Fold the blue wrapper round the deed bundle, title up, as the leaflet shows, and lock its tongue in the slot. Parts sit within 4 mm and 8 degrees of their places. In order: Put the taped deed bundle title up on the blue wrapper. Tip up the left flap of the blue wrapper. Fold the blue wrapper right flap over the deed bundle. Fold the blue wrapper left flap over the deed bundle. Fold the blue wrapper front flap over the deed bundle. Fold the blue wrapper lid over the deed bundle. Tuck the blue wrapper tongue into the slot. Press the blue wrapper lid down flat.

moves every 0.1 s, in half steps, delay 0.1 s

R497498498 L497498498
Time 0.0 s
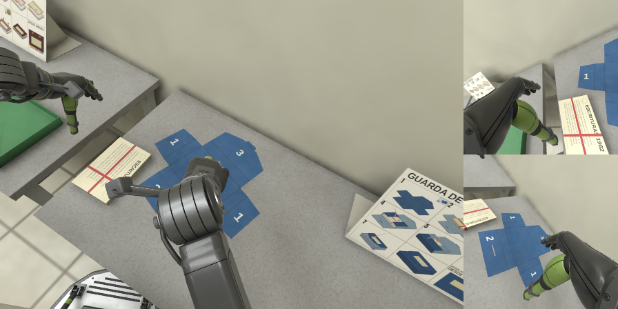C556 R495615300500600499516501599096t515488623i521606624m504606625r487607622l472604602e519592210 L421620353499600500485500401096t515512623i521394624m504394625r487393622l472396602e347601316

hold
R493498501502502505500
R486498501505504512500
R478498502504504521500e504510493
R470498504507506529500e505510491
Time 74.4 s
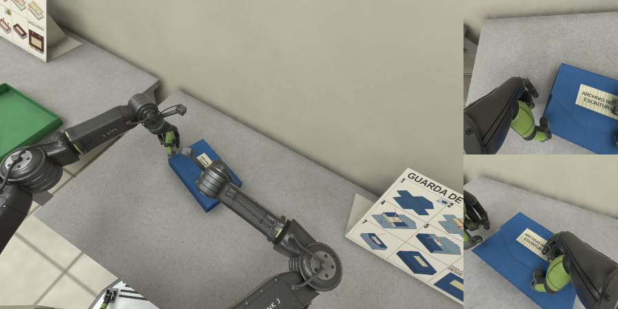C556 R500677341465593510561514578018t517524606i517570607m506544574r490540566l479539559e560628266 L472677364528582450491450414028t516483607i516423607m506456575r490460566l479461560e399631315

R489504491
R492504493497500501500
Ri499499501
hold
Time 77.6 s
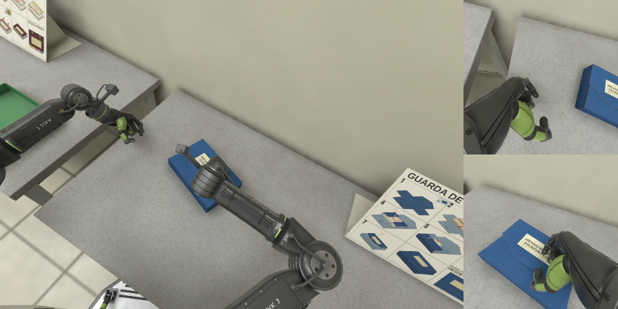C556 R500670340468594514562509578018t517524606i517571608m506544574r490540566l479539559e560626267 L440672370553566448480450416028t516483607i516423607m506456575r490460566l479461560e363639314

hold
L538494485502502508500
L578490470505504516500
L597488462504504521500
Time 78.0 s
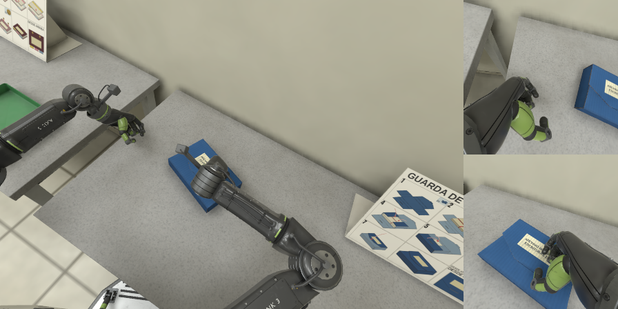C556 R499670340469594514562509578018t517524606i517571608m506544574r490540566l479539559e560626267 L443672369552568448480450416028t516483607i516423607m506456575r490460566l479461560e365639315

L596488464504502521500
L594490463503502520500
L591490464503504520500
L591488464503504520500
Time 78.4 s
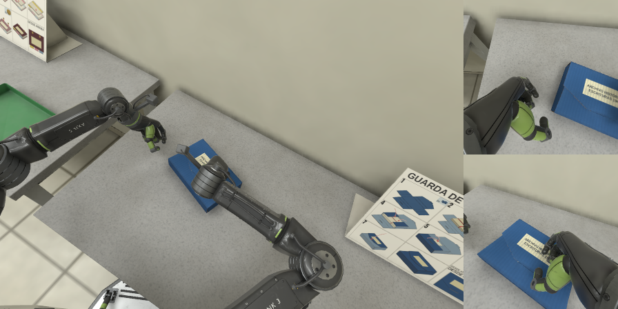C556 R500670340468594514562509578018t517524606i517571608m506544574r490540566l479539559e560626267 L466670361538577448486449415028t516483607i516423607m506456575r490460566l479461560e387631317

L586490465504504518500
L552494476503502511500
hold
hold
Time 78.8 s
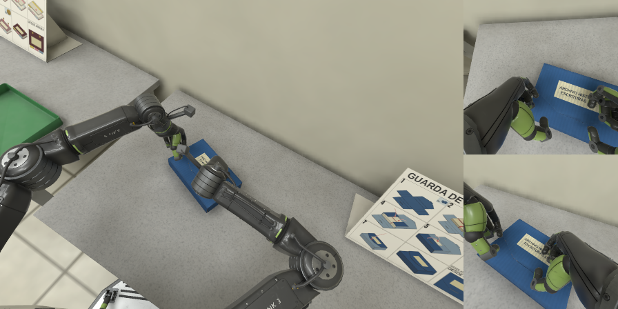C556 R500670340468594514562509578018t517524606i517571608m506544574r490540566l479539559e559626267 L480669356528582449490450414028t516483607i516423607m506456575r490460566l479461560e401627315

hold
hold
hold
R531514526496500503500 L490498513510500506500
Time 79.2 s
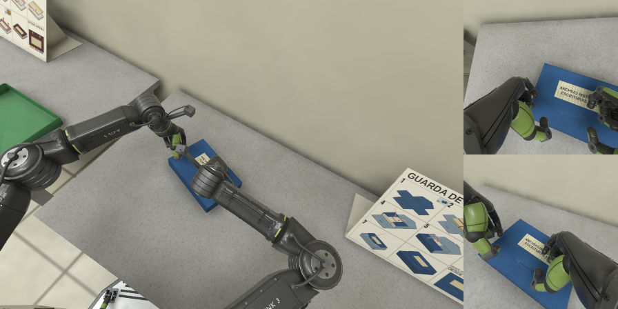C556 R500670340468594514562509578018t517524606i517571608m506544574r490540566l479539559e559626267 L479669356528581449490450414028t516483607i516423607m506456575r490460566l479461560e400627315

R557530550494498506500 L477498529524498511500
R548536541494498506500 L473498536530496512500
R523532517495498504500e501506498 L473500536529496514500
R508520507e500500500 L472500535527496513500
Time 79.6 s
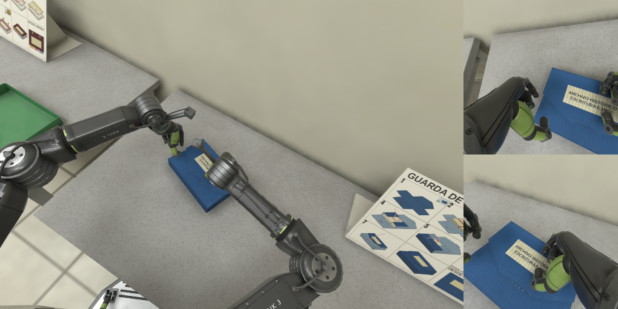C556 R508676348465593510561515578018t517524606i517570608m506544574r490540566l479539559e561629265 L476670363522591464495464407028t516483607i516423607m506456575r490460566l479461560e398624315

R507510504e499504502 L474498531525496512500
R509508505 L485498519516498509500
R509508505i499504503
R501508498i499505503 L500500500502500501500
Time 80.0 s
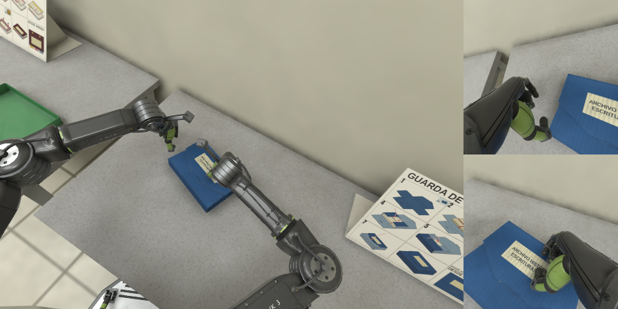C556 R510677349465593510560514578016t517524606i518566605m506544574r490540566l479539559e561629265 L471670369516596478499478402028t516483607i516423607m506456575r490460566l479461560e397623315

R491508491i498507504 L498500499
R487508486i498508504
R485510485
R493512492i499505503
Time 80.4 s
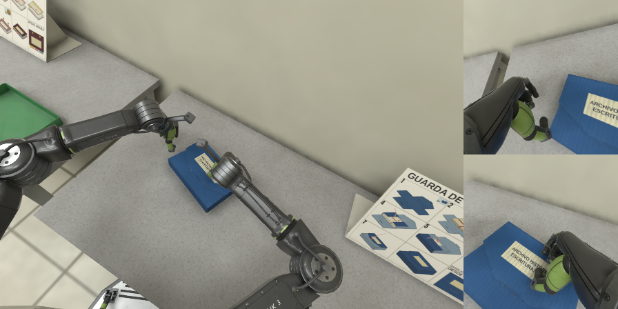C556 R509677349465593511561514578018t517524606i517570607m506544574r490540566l479539559e561629265 L471671369515596479499478402028t516483607i516423607m506456575r490460566l479461560e397623315

R502512501i499502503
R508512507i499501503
R510512508 L498498499
hold
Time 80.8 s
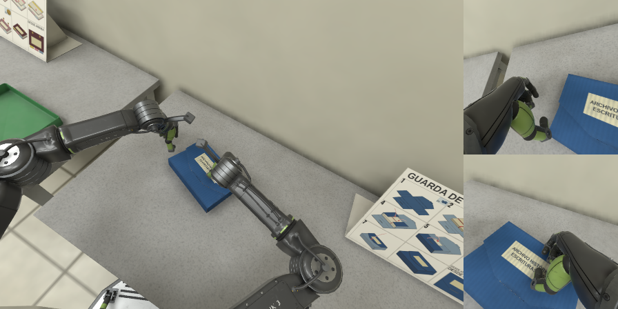C556 R510677349465593511561514578017t517524606i517567607m506544574r490540566l479539559e561629265 L471670369515596479499478402028t516483607i516423607m506456575r490460566l479461560e397623315

R497510496
R489510487i498509504
R482510483
R484512484i498507503
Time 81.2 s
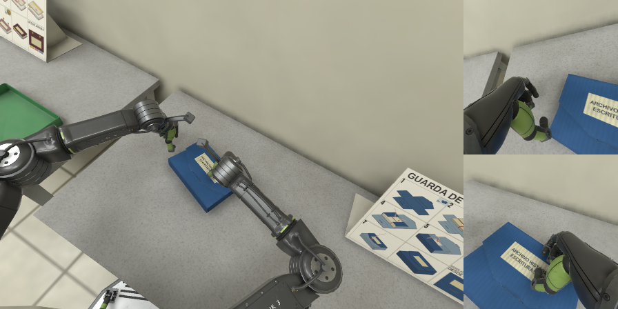C556 R510677349465593511561514578018t517524606i517570607m506544574r490540566l479539559e561629265 L471671369515596478499478402028t516483607i516423607m506456575r490460566l479461560e397623315

Ri499503503
hold
Ri500499502
Ri500498502
Ri500497502
Ri500496502
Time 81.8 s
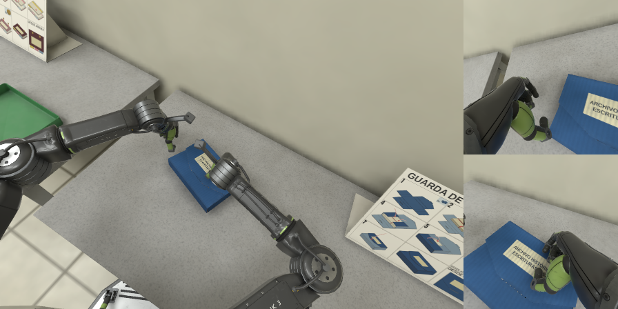C556 R509676348465593512561513578020t517524606i516575608m506544574r490540566l479539559e561629265 L471671369515596478499478402028t516483607i516423607m506456575r490460566l479461560e397623315

Ri500495502 L496498500
hold
Ri500496501
Ri500496501
hold
R497514496i500497500
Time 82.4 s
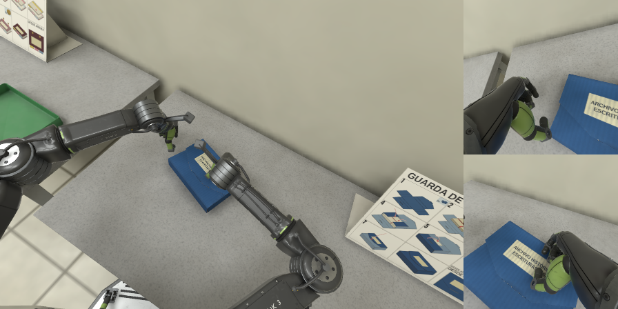C556 R508676348465593512561513578018t517524606i517570609m506544574r490540566l479539559e561629265 L471671369515596478499478402028t516483607i516423607m506456575r490460566l479461560e397623315

R508514507
R513514510
R511510509
R506508501i498506503
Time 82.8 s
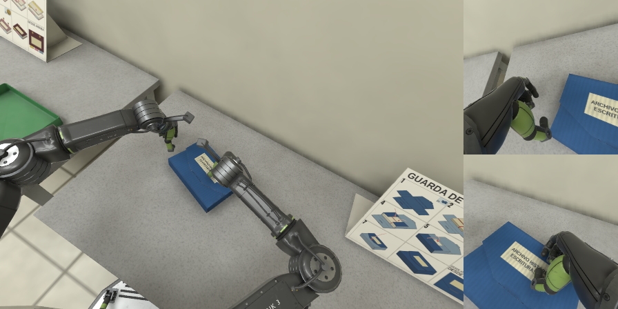C556 R510677350465593510560514578014t517524606i518563606m506544574r490540566l479539559e561629266 L471670369516596479499478402028t516483607i516423607m506456575r490460566l479461560e397623315

R495508493i498508503
R487508486i498509504
R482508483i498509504
Ri498507503
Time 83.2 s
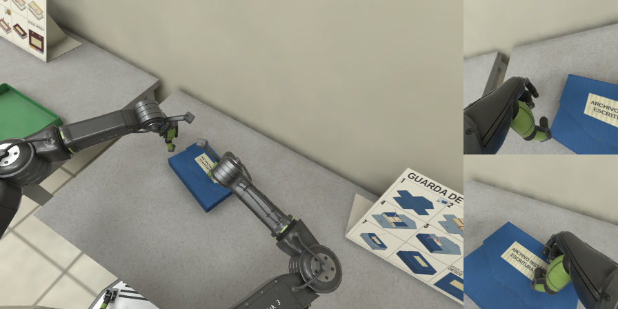C556 R509677348465593511561514578018t517524606i517570607m506544574r490540566l479539559e561629265 L471671369515596478499478402028t516483607i516423607m506456575r490460566l479461560e397623315

R497512496
R507514504
R513512510i499502503
hold
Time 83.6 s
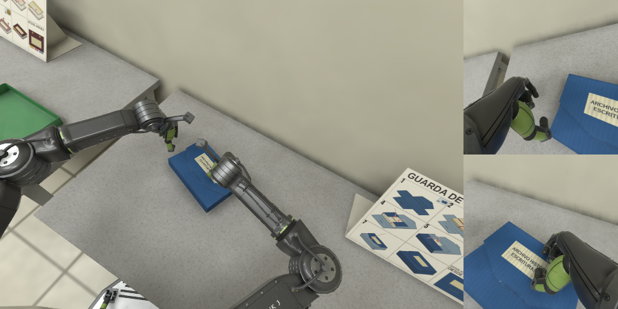C556 R510677349465593511560514578017t517524606i517568607m506544574r490540566l479539559e561629265 L471670369516596479499478402028t516483607i516423607m506456575r490460566l479461560e397623315

R497510496i498506504
R487510486i498508504
R482512483i498508504
R485514485
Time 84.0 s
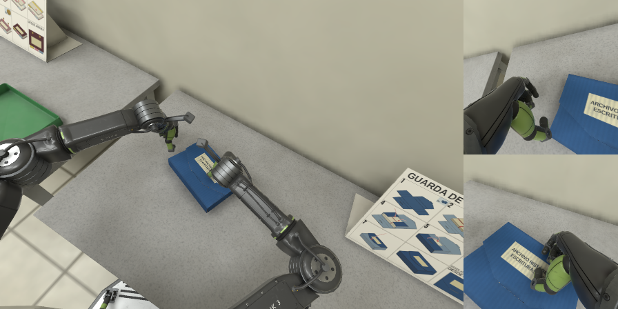C556 R509676348465593512561513578019t517524606i516573608m506544574r490540566l479539559e561629265 L471671369515596478499478402028t516483607i516423607m506456575r490460566l479461560e397623315

R492514493
R502516501i499500502
R511516509i499499502
R513514510e500498500
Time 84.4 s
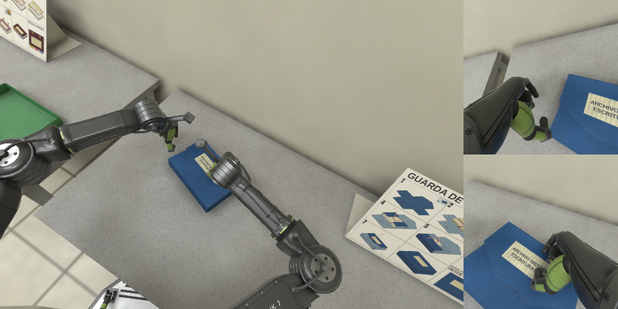C556 R510677349465593511561513578018t517524606i517569608m506544574r490540566l479539559e561630265 L471670369516596479499478402028t516483607i516423607m506456575r490460566l479461560e397623315

R509512505
hold
Ri498508503
Ri498509503
R496510495
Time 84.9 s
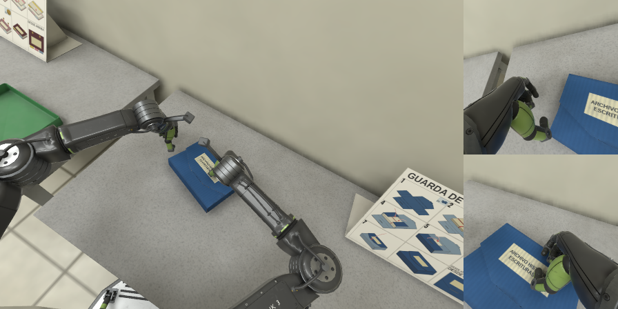C556 R511677350465593511560514578016t517524606i517566607m506544574r490540566l479539559e561629265 L471671369515596478499478402028t516483607i516423607m506456575r490460566l479461560e397623315

R485510485i498510504
R481510480i498510504
R484512484
R490514490
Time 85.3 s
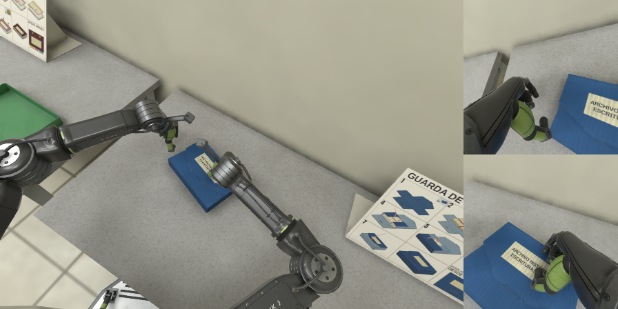C556 R509676348465593512561513578020t517524606i516575608m506544574r490540566l479539559e561629265 L471671369515596478499478402028t516483607i516423607m506456575r490460566l479461560e397623315

R498514499i499500502
R506516506i499499502
R511514509i499499502
Ri499501503
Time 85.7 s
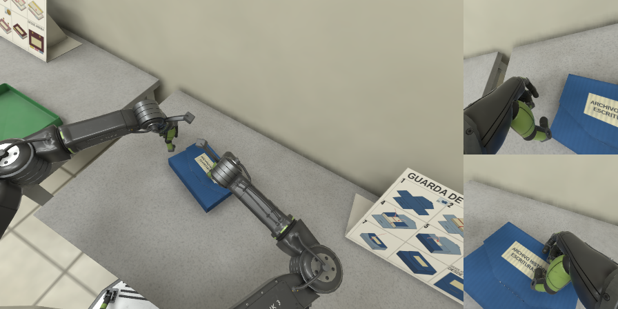C556 R510677349465593511561513578019t517524606i517572608m506544574r490540566l479539559e561629265 L471670369515596478499478402028t516483607i516423607m506456575r490460566l479461560e397623315

R496512495
R487512486i498506503
R480512482
hold
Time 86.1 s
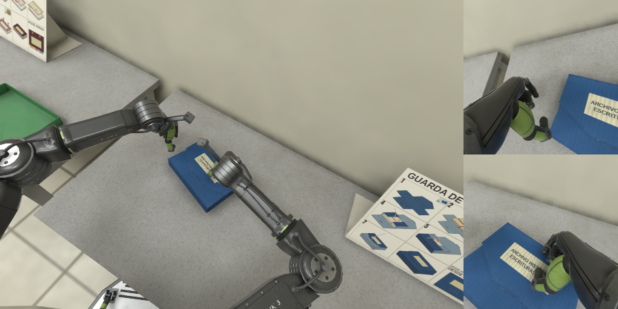C556 R510676349465593512561513578019t517524606i517572608m506544574r490540566l479539559e561629265 L471671369515596478499478402028t516483607i516423607m506456575r490460566l479461560e397623315

R496514495
R505514503i499498502
R510514508i499498502
Ri499500502
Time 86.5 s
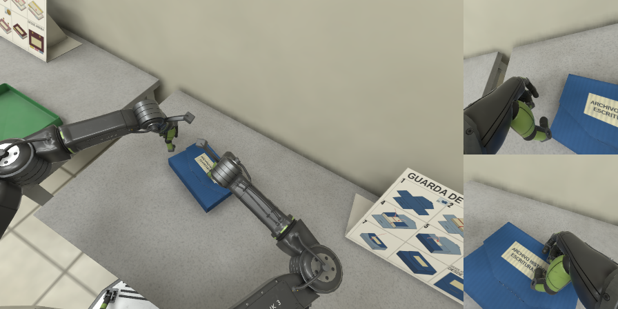C556 R510677349465593511561513578018t517524606i517570608m506544574r490540566l479539559e561629265 L471670369516596478499478402028t516483607i516423607m506456575r490460566l479461560e397623315

R497512494
R487512486i498505503
R480512482i498505503
Ri499503502
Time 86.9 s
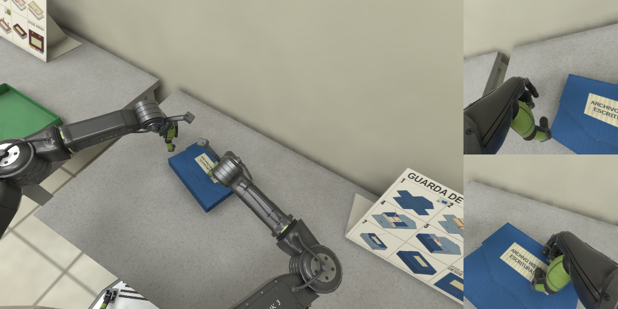C556 R510676349465593511561513578018t517524606i517571608m506544574r490540566l479539559e561629265 L471671369515596478499478402028t516483607i516423607m506456575r490460566l479461560e397623315

R496514495
R505516503i499498501
R510514508i499499501
Ri499501502
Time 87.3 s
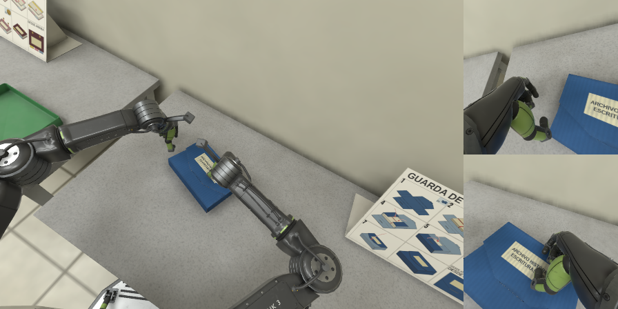C556 R510677349465593511561514578017t517524606i517569607m506544574r490540566l479539559e561630265 L471670369516596478499478402028t516483607i516423607m506456575r490460566l479461560e397623315

R497510494
R487510486i498506503
R482510483
Ri499504503
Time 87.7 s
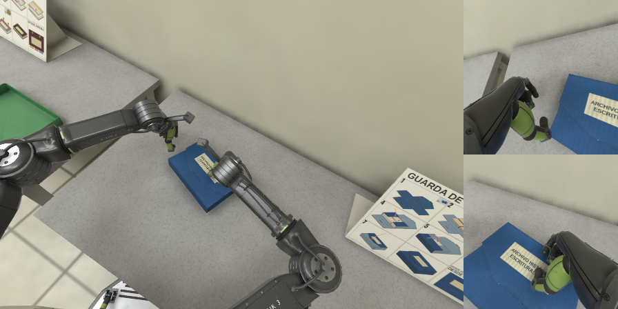C556 R510677349465593511561514578018t517524606i517570607m506544574r490540566l479539559e561630265 L471671369515596478499478402028t516483607i516423607m506456575r490460566l479461560e397623315

R496514495i499501502
R505514503i499499502
R511514509i499499502
R507510504
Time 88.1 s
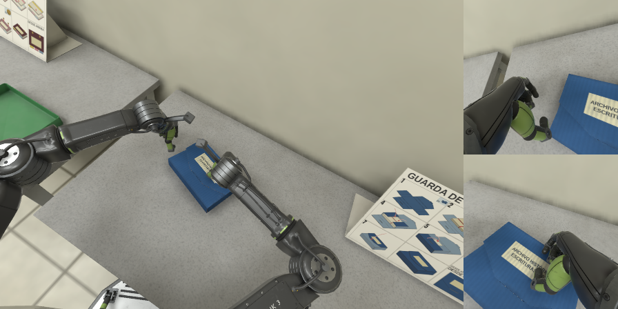C556 R510677349465593511561514578018t517524606i517569607m506544574r490540566l479539559e561630265 L471670369516596479499478402028t516483607i516423607m506456575r490460566l479461560e397623315

R497504494e501494498
R491494488i498506503
R490484490500502500500i498505502
R492482493501502498500i499503501
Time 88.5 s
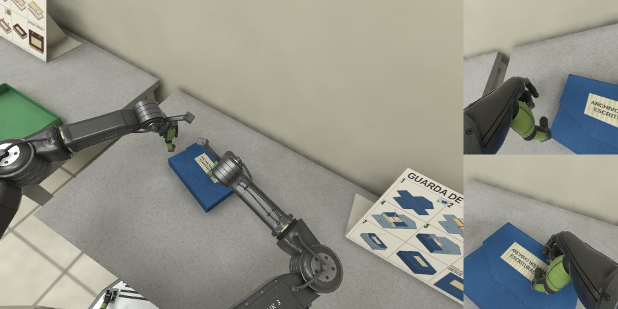C556 R510676349465593510561515578018t517524606i516571609m506544574r490540566l479539559e561628265 L471671369515596478499478402028t516483607i516423607m506456575r490460566l479461560e397623315

Ri500500499
Ri500498498
R497496498
Ri500498499
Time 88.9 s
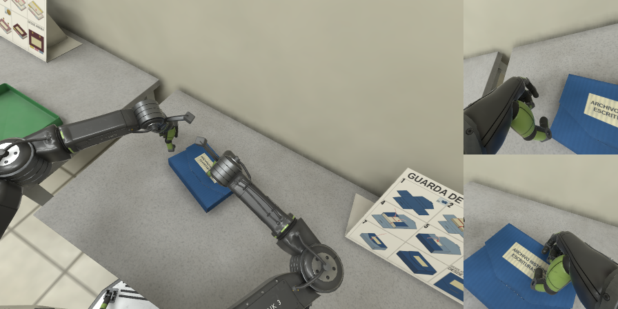C556 R509674348465593511561514578018t517524606i517571608m506544574r490540566l479539559e560628266 L471671369515596478499478402028t516483607i516423607m506456575r490460566l479461560e397623315

R497488496t500497500i500502499 L497492498t500503501i500498501
R499476493 L493480496
R500466491t499495500i499505500 L489470496t499505505i499495505
R500462488 L487468495t499503504
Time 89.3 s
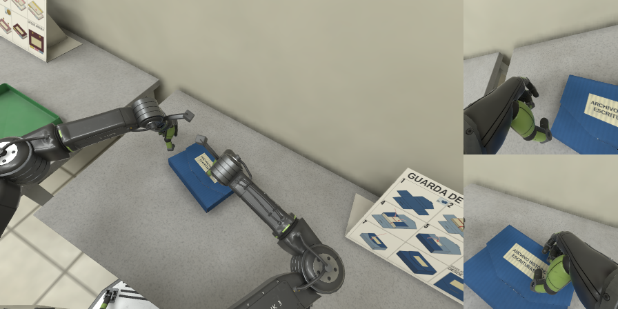C556 R509670347465593511561514578023t517521606i516573607m506544574r490540566l479539559e561626265 L470667369515596479499478402032t516486609i516421609m506456575r490460566l479461560e396621315

R498464487t499495500i499505500 L485470494t499505507i499495507
R499466486501498498500 L483472493
R497466485502494497500t499495503i499504503 L482472492502500501500t500504507i500496507
R496466482502492497500 L481472489503502502500
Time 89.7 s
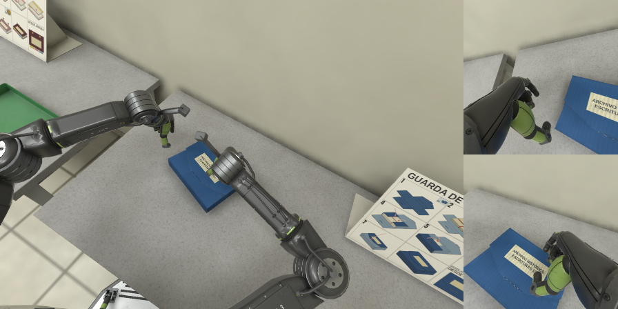C556 R509663345466593511560512579030t516516607i516579608m506544574r490540566l479539559e561624263 L467661368515597479499479402041t515491616i515415617m506456575r490460566l479461560e392618315

R497468477503490495500t499496505i499504506 L477474487505504503500t500504506i500496507
R495470476504488493500 L475474488505504503500t500504505
R496470475504486493500t500496507i500505507 L471474486508504502500t501504504i500496504
R495470472504484493500 L470476483508504502500
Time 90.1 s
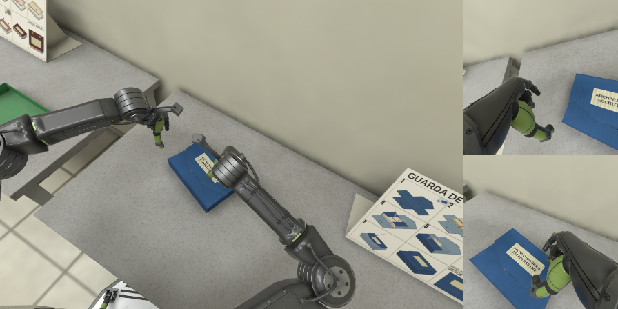C556 R509657340469595511553508584037t515511613i515584615m506544574r490540566l479539559e563623260 L462656366513598483496484401048t515496623i515410625m506456575r490460566l479461560e386614315

R494470469505482491500t500496507i500503506e508486477 L470478481509504505500t502505501i500496501
R493472467506480490500t500497505i500503504 L470478481509504505500
R494478474507484492500i500502503 L474482485507504504500t499503500
R496490486 L486490492503502502500
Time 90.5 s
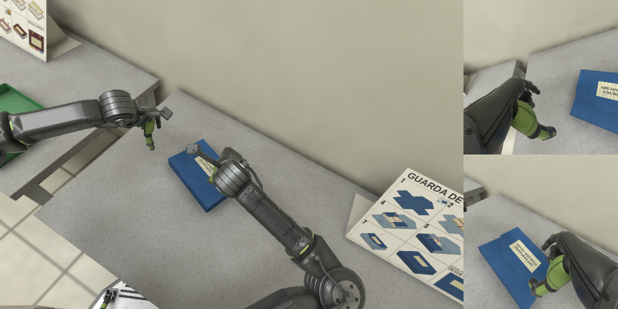C556 R508651334474596511542501591044t515507620i515588622m506544574r490540566l479539559e565621255 L456652362509599489494490401055t516501624i515406625m506456575r490460566l479461560e379611314

hold
Rt500499500 L498500499
hold
hold
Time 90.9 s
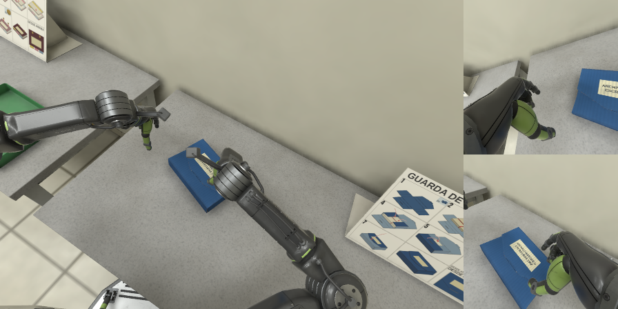C556 R508651334474596511541501591045t515506621i515588622m506544574r490540566l479539559e565621254 L456652362509599489494490401055t515501624i515406625m506456575r490460566l479461560e378611314

hold
hold
hold
hold
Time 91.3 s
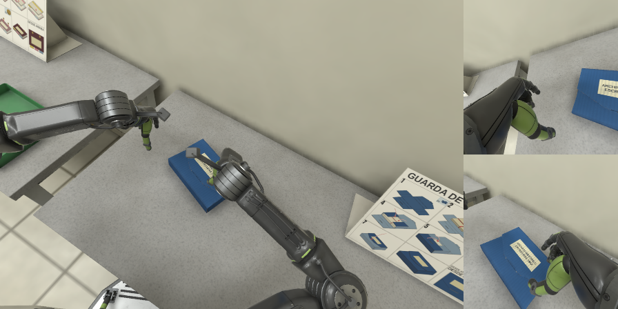C556 R508651334474596511541501591045t515506621i515588622m506544574r490540566l479539559e565621254 L455652362509599489494490401055t515501624i515406625m506456575r490460566l479461560e378611314

hold
hold
